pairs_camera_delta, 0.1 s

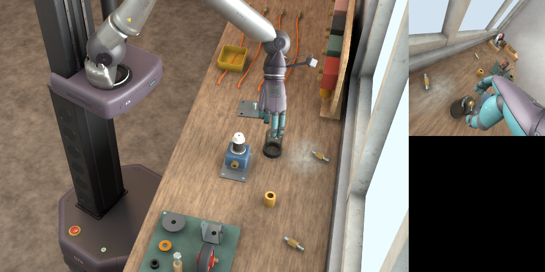R 207 -31 1537, 0 70 71, -6 71 -70, 57, tips 15 10 124, 24 83 125, 6 82 125, -10 42 59, -22 41 54. Base. Camera 1179, 1 -70 -71

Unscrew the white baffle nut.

position x=-19 y=-26 z=-39 rotation rx=-0.2 ry=+14.3 rz=+14.5 grip=-1 thumb thumb_x=+0 thumb_y=+1 thumb_z=+0 index index_x=+0 index_y=+0 index_z=+0 middle middle_x=+0 middle_y=+0 middle_z=+0 ring ring_x=+0 ring_y=-1 ring_z=+3 little little_x=+1 little_y=-1 little_z=+4 | base forward=+0 left=+0 turn_left=+0.0
